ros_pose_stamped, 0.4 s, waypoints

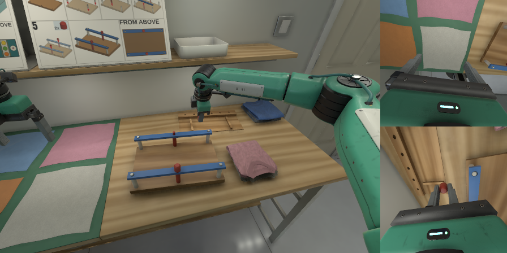R 728 -125 114, 25 0 -97, -97 0 -25, 21. L 528 403 220, 0 0 -100, 1 -100 0, 110. Base. Head -7 38. Camera 141 -9 526, 78 -9 -61, -12 -99 0
right_pose: {position: {x: 0.7283, y: -0.1245, z: 0.1143}, orientation: {x: -0.701, y: 0.702, z: -0.090, w: 0.088}}
right_gripper: {position: 0.0209}
left_pose: {position: {x: 0.5285, y: 0.4033, z: 0.2205}, orientation: {x: 1.000, y: 0.003, z: 0.001, w: 0.002}}
left_gripper: {position: 0.1100}
base: {forward: 0.0000, left: 0.0000, turn_left: 0.000}
head: {pan: -0.118, tilt: 0.658}

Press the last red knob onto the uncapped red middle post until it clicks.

right_pose: {position: {x: 0.6874, y: -0.0501, z: 0.1328}, orientation: {x: -0.704, y: 0.707, z: -0.047, w: 0.049}}
right_gripper: {position: 0.0000}
left_pose: {position: {x: 0.5284, y: 0.4032, z: 0.2205}, orientation: {x: 1.000, y: 0.003, z: 0.001, w: 0.002}}
